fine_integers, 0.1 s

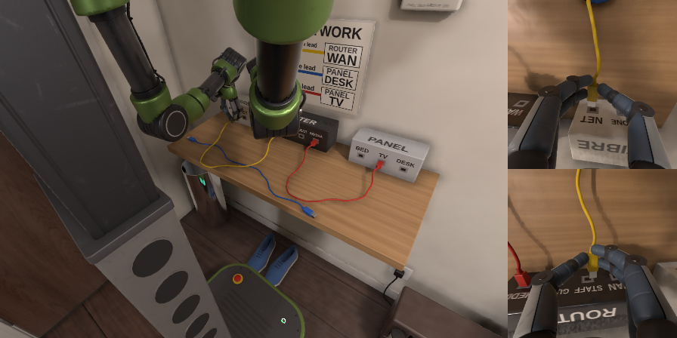R 468 135 892, -3 10 -99, -16 98 11, 6, tips 0 -13 143, 12 6 145, -12 14 146. L 451 348 892, -1 -10 -99, 0 99 -10, 8, tips 0 15 144, 12 -8 146, -12 -13 146. Base. Camera -143 -390 1419, 51 56 -65, 68 -73 -9
46823,13456,89244,2518,-31089,-1632,626,0,-1327,14348,1152,648,14483,-1151,1371,14617,45060,34777,89226,72,-31315,1629,825,0,1518,14399,1151,-781,14630,-1151,-1254,14600,0,0,0

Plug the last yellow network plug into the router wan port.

46858,13423,87166,2520,-31089,-1630,0,0,-307,13927,1152,25,14213,-1151,390,14247,45092,34738,87131,73,-31320,1625,0,0,323,13955,1151,198,14188,-1151,-254,14205,4,-3,-1
